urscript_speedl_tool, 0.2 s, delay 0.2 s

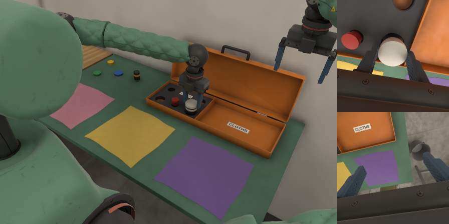R 374 375 651, 0 100 0, 82 0 -57, 110. L 105 642 861, 0 100 0, 82 0 -58, 52. Camera 714, 1 63 78, 100 -1 0

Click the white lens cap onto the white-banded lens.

speedl(in_tool([0.000, 0.000, 0.000, 0.00, 0.00, 0.00]), a=5) # right
rq_move(0) # right
speedl(in_tool([-0.001, 0.002, 0.014, 0.00, 0.00, 0.00]), a=5) # left
rq_move(153) # left
